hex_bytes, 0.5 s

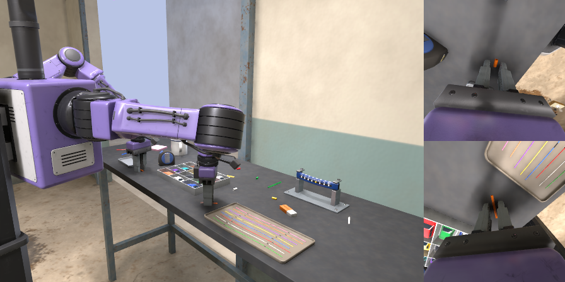R -11 422 904, 0 100 -1, -11 -1 -99, 19. L -307 422 1220, 0 100 0, -62 0 -79, 22. Base. Camera 434, 0 24 97, 100 0 0

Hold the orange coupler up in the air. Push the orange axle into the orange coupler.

7EE8017F3829805800CD17F08067E77E37F47F7C4F800800800
